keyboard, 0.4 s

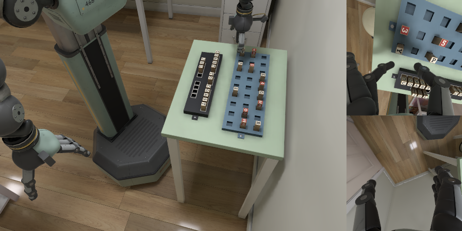R -326 570 264, 0 100 0, 60 0 80, 126, tips 0 -75 145, 23 74 147, 0 74 147, -23 74 147. L 229 731 894, 0 100 -1, -6 -1 -100, 43, tips 0 31 145, 23 -102 130, 0 -30 147, -23 -100 131. Base. Camera 803, -6 81 59, 100 7 0

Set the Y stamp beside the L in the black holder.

L> d22 f6 w12 e10
